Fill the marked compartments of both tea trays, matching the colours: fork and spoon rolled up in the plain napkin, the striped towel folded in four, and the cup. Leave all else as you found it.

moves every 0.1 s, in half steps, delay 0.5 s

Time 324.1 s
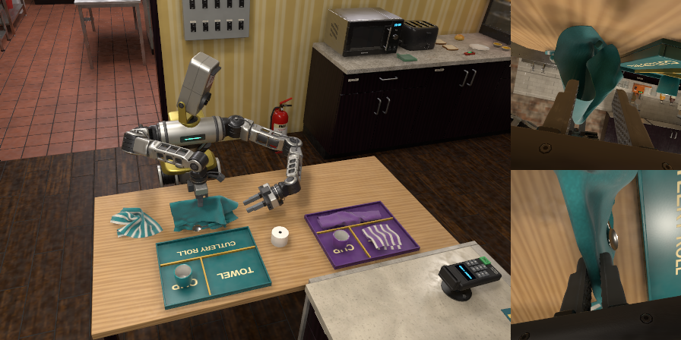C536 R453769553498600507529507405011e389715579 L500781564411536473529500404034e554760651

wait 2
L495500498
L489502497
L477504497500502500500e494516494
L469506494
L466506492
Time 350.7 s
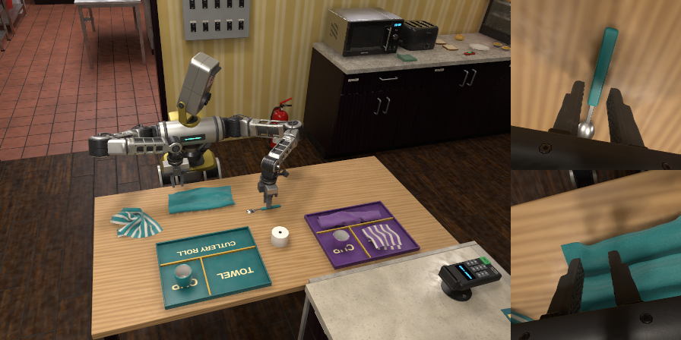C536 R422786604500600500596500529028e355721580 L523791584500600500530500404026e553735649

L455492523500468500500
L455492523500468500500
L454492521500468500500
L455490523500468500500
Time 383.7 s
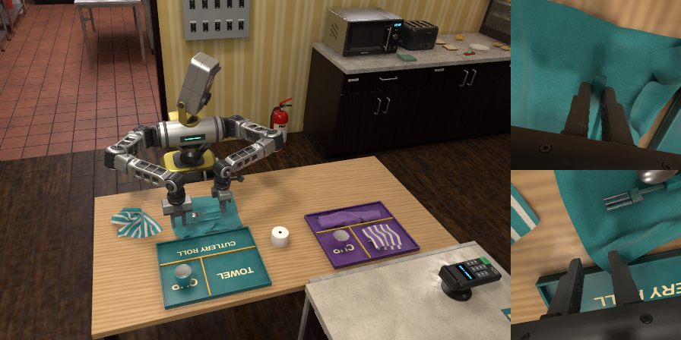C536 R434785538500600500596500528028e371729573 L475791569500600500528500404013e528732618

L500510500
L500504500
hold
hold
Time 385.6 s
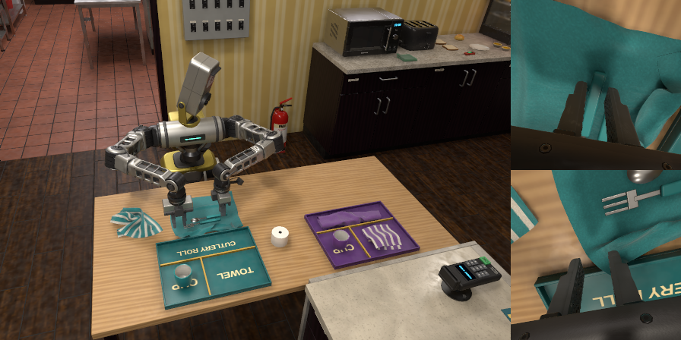C536 R435785539500600499596500529028e371729573 L475792569500600500530500404021e528732618

R504500503e505490502 L508494489500468500500
R504500503e503494501 L508494489500466500500
R504500503e504496500 L508492489500468500500
R504502503e503498501 L507492487499468498500
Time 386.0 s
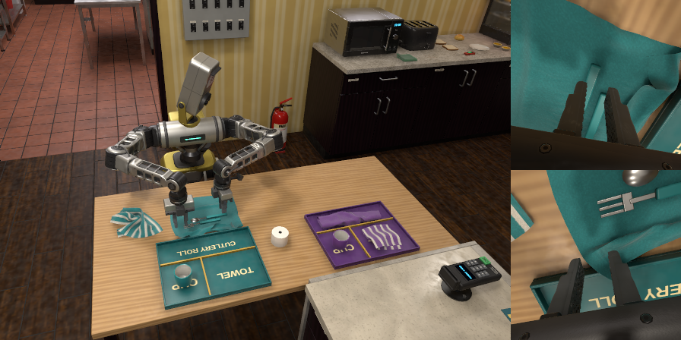C536 R436785539500600499596500529028e372729573 L476789568500600501543500410021e527730618

R504500503e502502499 L507494487499468498503
R504500503e502502499 L508494489500468500500
R503502501 L508494489500468500500
R504500503 L508494489500468500500
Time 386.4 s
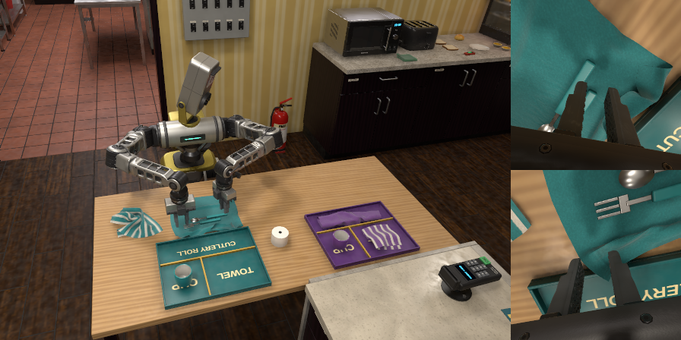C536 R437786540500600499596500529028e372728574 L478788565500600501564501423021e526728618

R502500503 L506494490500466500500
R504500503 L504496491500466500500
R504500503 L503498489500468500500
R504502503 L504500491500468500500
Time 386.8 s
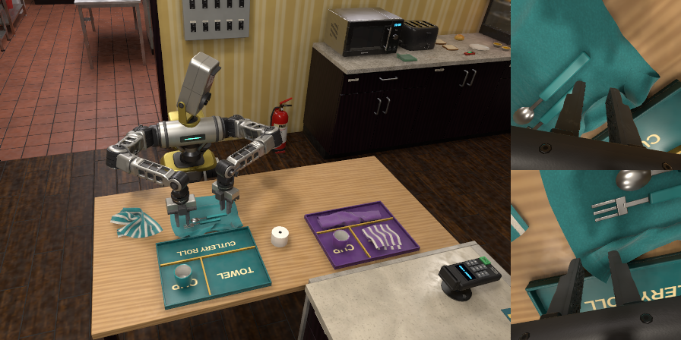C536 R438786540500600499596500529028e373728573 L480786562500600500583500444024e525727618

R504502503 L504502491500468500500
R504500503 L504502491500468500500
R504500503 L502502492500468500500
R504500503 L502502492500468500500
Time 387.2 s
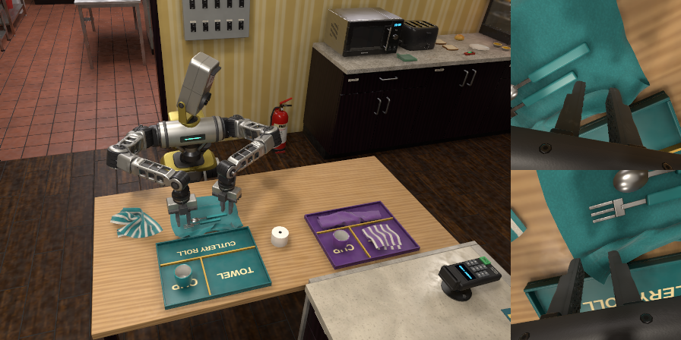C536 R438786541500600499596500529028e373728573 L480785560500600501593500463024e524726617

R504500503 L502502492500468500500e492492498
R505500504 L504502491500468500500
R505500504 L504500491498468501500
R504500503 L502500492500470500500
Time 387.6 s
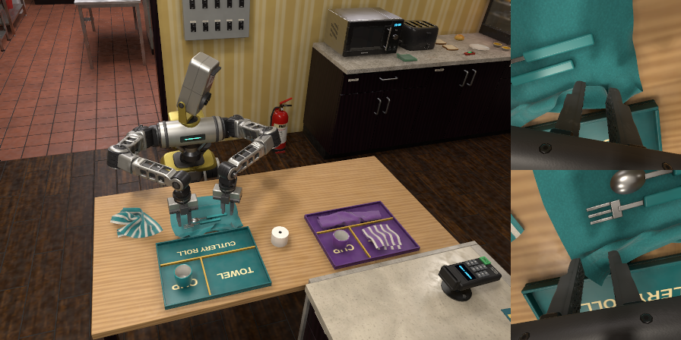C536 R439786541500600499596500529028e374728573 L481786558500600501600500490024e523727616

R503500501 L503500494500472500504
R503500501 L502500495500478500500
L503500496500486500500
L499500498500494500500
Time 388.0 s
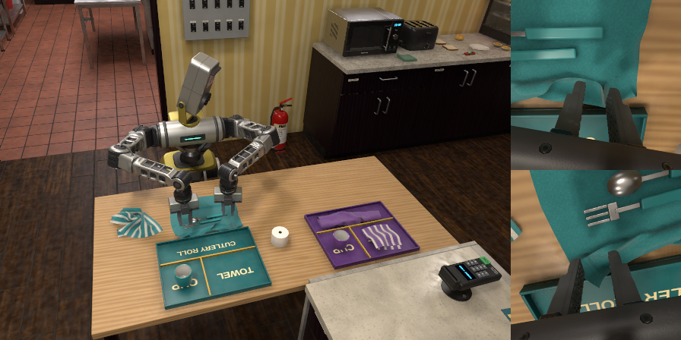C536 R440786542500600499596500529028e374728573 L482786557500600501599500512024e522726616

L500500500
hold
hold
hold
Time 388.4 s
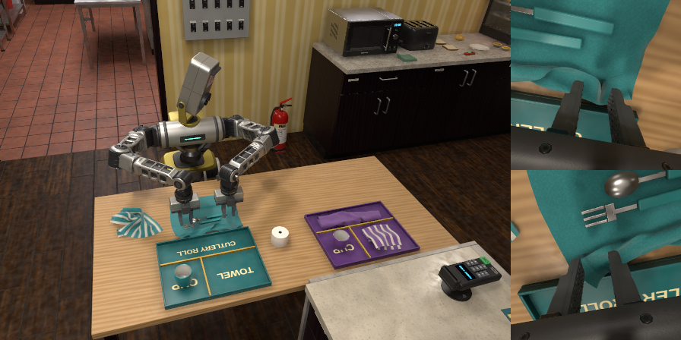C536 R440786542500600499596500529028e375728573 L482786555500600501596500528028e522726616

hold
R500500500500504500500 L497500502
R499500498500510500500 L491502505
R499498494502520499500 L485504511
R500498491502528499500 L481504515
R501498490500530500500 L479504516
R500498491500532500500 L477506515499500498500
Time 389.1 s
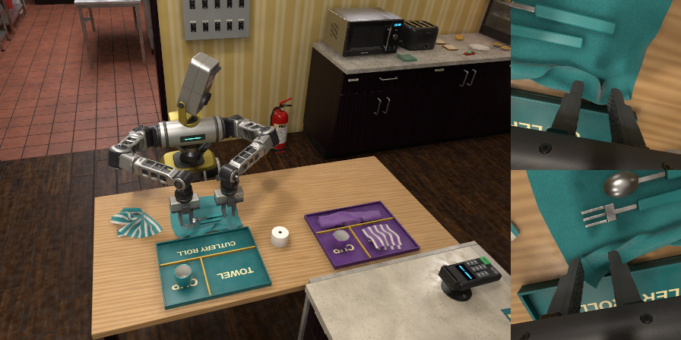C536 R440786542500600499596500528028e375728573 L482786556499600501596500528028e522726616

R500496491500534500500 L475506516
R500496491500534500500 L476506518e493490499
R501496490500532500500 L476506518
R500496488500532500500 L476506518
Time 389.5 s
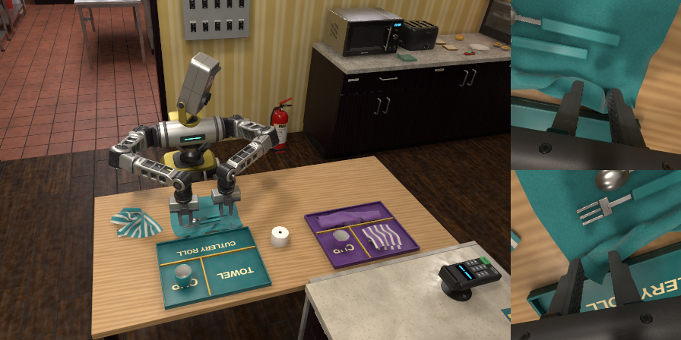C536 R440786541501600500600499510028e376728573 L478787558500600501596500528028e522726616

R500498488500534500500 L478506517
R499498489500534500500 L478506517
R500498491500532500500 L479506516
R500500491500532500500 L483506514
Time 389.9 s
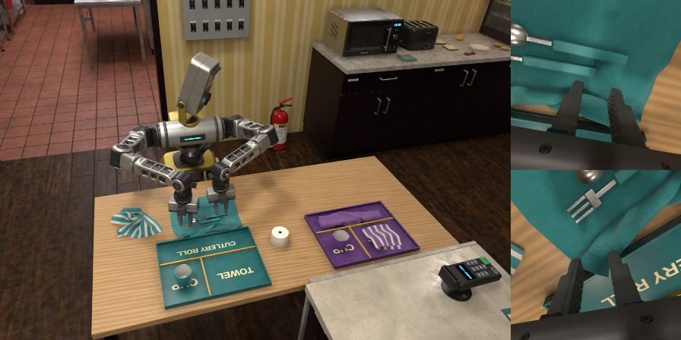C536 R440785538501600500598499481028e377727573 L472788563500600500596500528028e520724616

R502502492500532500500 L487508514
R502502492500532500500e510494501 L489510513
R502502492500534500500 L491510512
R501502490500534500500 L492510514
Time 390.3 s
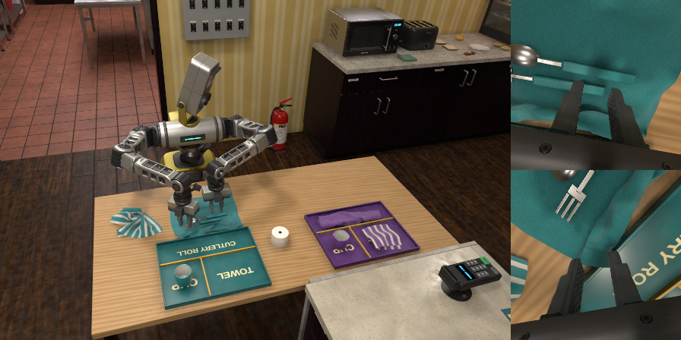C536 R440784536500600500592500460028e378727574 L468790566500600500596500528028e519724615

R501504493500532500500 L490510515
R501502493500532500500 L489510513500498500500
R502502492500534500500 L490510510
R502504492500534500500 L493510508
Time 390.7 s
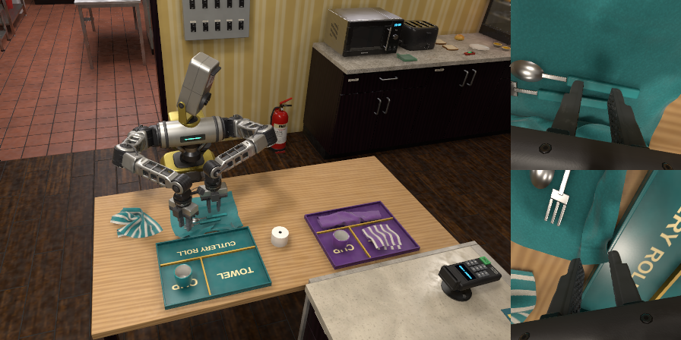C536 R441784534500600500579500439028e380727574 L465791569500600500596500528028e519724615

R502506495500532500500 L497512506
R500506496500532500500 L499514503
R500506496500532500500 L500514500
R501506497500528500500 L500512500500500500503
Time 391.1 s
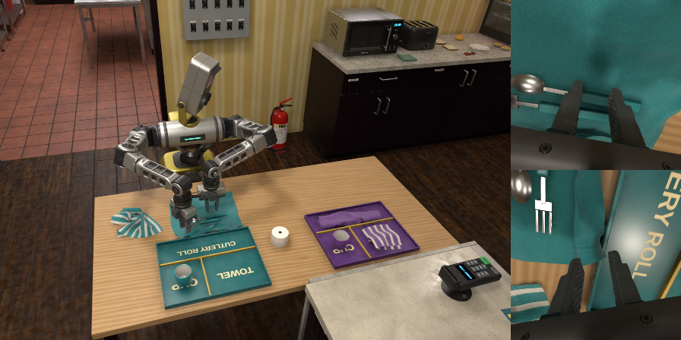C536 R441785533500600500561500421028e381727574 L463794571500600500596500529028e519724615

R502504499500522500500 L500508500
R502502499500514500500 L500504500
hold
R500502500500502500500
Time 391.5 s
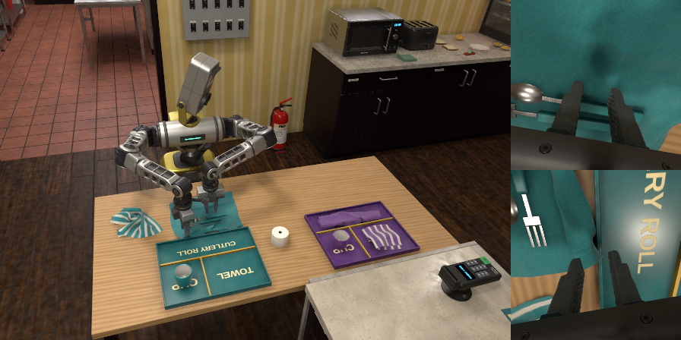C536 R441786532500600500540500408028e382727574 L463796572500600500596500529028e519726614

hold
hold
hold
hold
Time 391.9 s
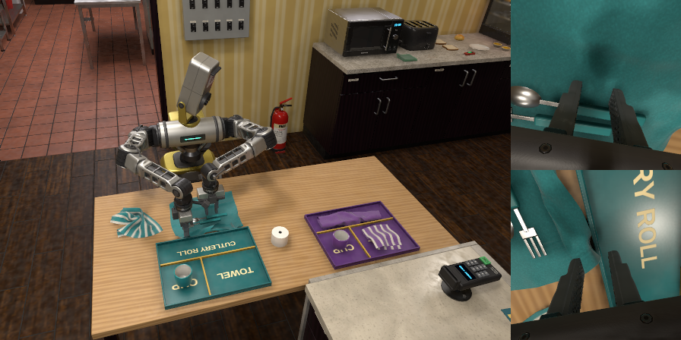C536 R441787531500600500529500404028e383727574 L463798572500600500596500529031e519726614

L499500498
L502500495
L504500491
L504500486
L503500485
L505502484e495498498
L506502483
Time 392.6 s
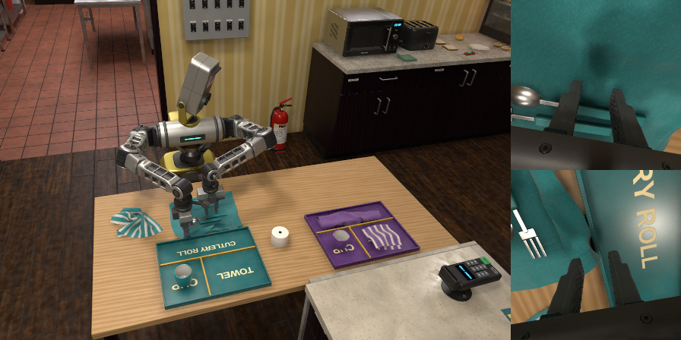C536 R441787531500600500528500404028e383728574 L463797572500600500596500529031e519726614

L505500481
L505500481
L505500484500502500500
L505500484
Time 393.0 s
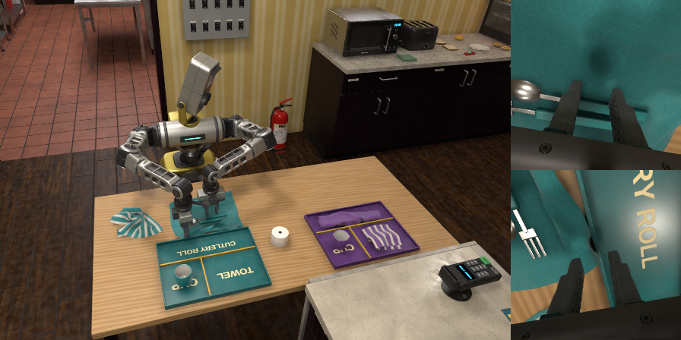C536 R441787531500600500528500404028e383728574 L464798569500600500596500529031e518727613

L505500484498500501500
L503500489
L503500494
L501500497
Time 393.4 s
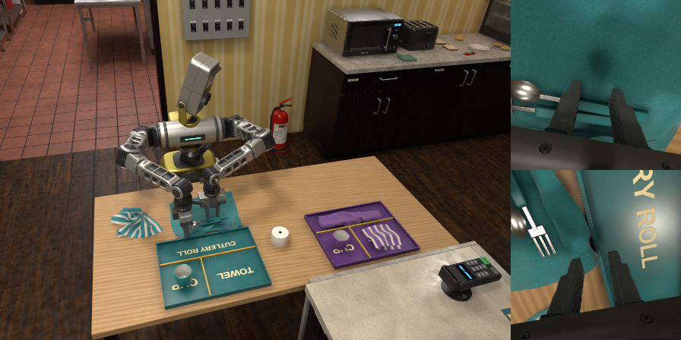C536 R441787531500600500528500404028e383728574 L465798565500600500596500529031e517728612

hold
hold
hold
L500494500
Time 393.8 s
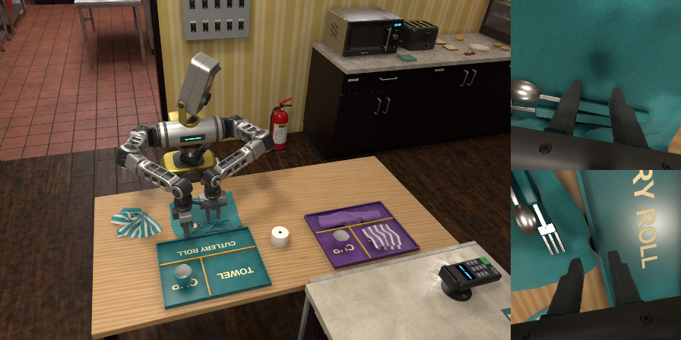C536 R441787531500600500528500404028e383728574 L466798562500600500596500528031e516729612

R500502500 L501488502
R498504501 L506480503
R497506499 L513476502502500499500
R497508499 L527478494
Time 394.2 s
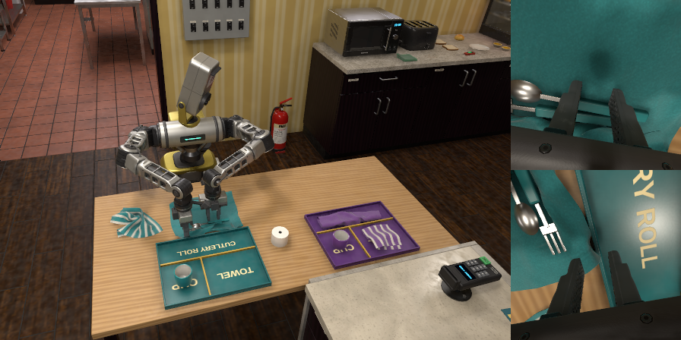C536 R441787531500600500528500404028e383728574 L466798562500600500596500529031e516729612

R497508499 L541482484
R500508500 L555486476
R500506500 L560492468500500500495e516502507
R500508500 L558502468e509502504
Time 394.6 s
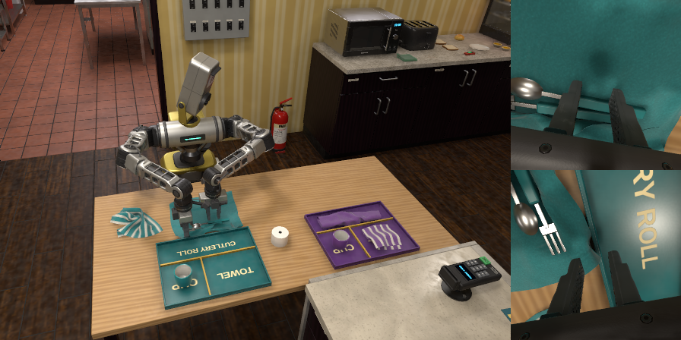C536 R441788531500600500528500404028e383728573 L467795563500600500596500528031e517727613

R497510499 L548508471e507512501
R497512499 L531516478e503516496
R500512500 L518522483
R500510500 L509522491
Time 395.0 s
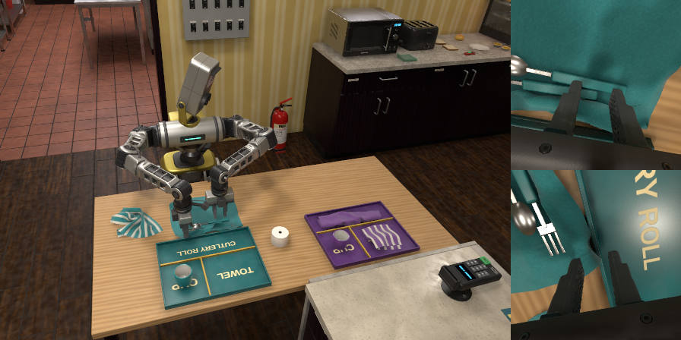C536 R441789531500600500528500404028e382729573 L476791559500600500596500528030e521727615

R500510500500498500503 L504520495
R500508500 L501514497
L499510498
R500502500
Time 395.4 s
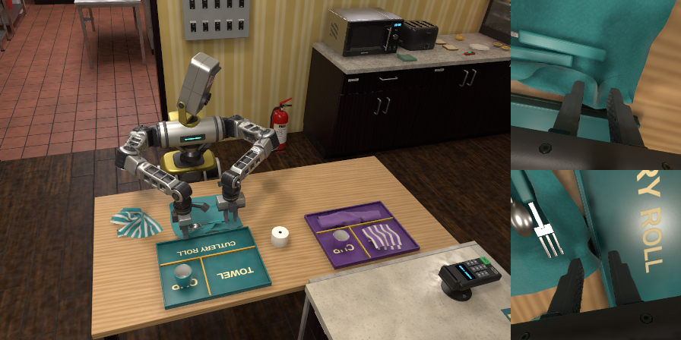C536 R441792531500600500528500404028e382730573 L485793553500600500596500528026e522730614

hold
hold
hold
R499500503500500500495 L501500502500500500495
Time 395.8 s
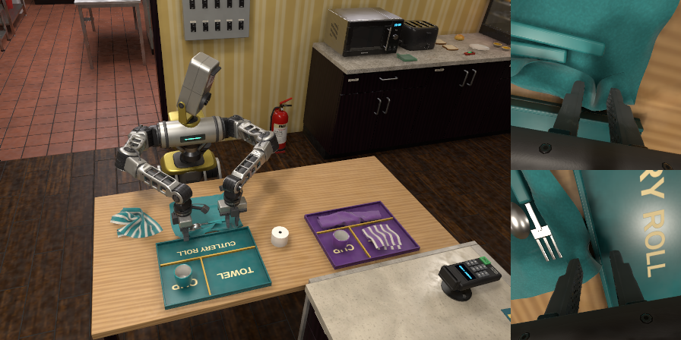C536 R441793531500600500529500404031e382730573 L486797552500600500596500528026e522732614

R500500504
R499498503500500500495 L500500500500500500495
R499500503
R498500505500500500495 L500500500500500500495
hold
